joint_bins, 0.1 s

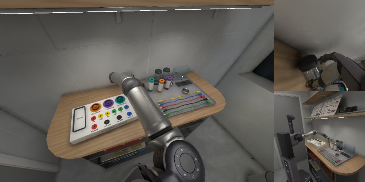R joints 103 17 6 41 -77 -69 83, 602 -447 902, -29 -41 -86, 36 -88 30, 64, tips 13 1 105, 20 78 106, 5 78 105, -8 34 56. Torso joints 736. Base. Head -43 45. Camera 111 -57 1412, 52 -48 -70, -68 -74 0

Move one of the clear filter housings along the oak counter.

127 128 128 128 128 129 129 181 128 130 128 128 126 128 128 126 128 128 128 128 128 128 128 128 128 128
